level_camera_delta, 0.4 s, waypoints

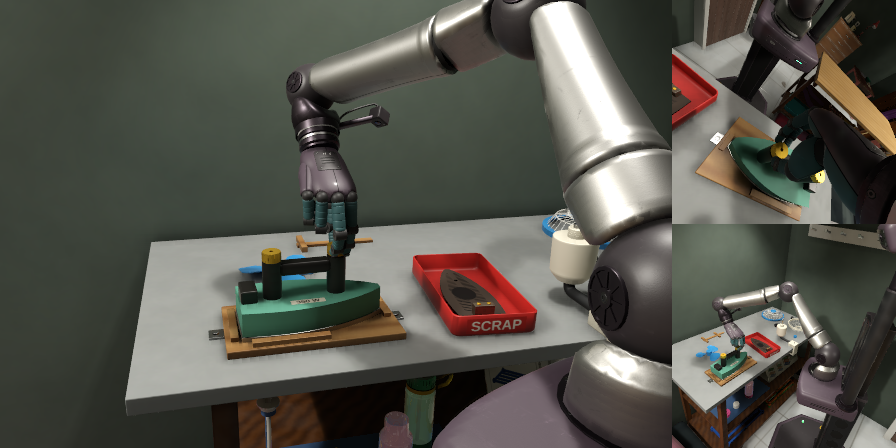R 6 296 784, -1 100 -1, 25 -1 -97, 20, tips 16 26 124, 24 61 126, 7 62 126, -10 41 66, -22 39 59. Base. Camera 426, 0 32 95, 100 -1 0

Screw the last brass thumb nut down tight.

R499501502501512498483t501515496i498491497m499494497r500500495l501501497 B500500500
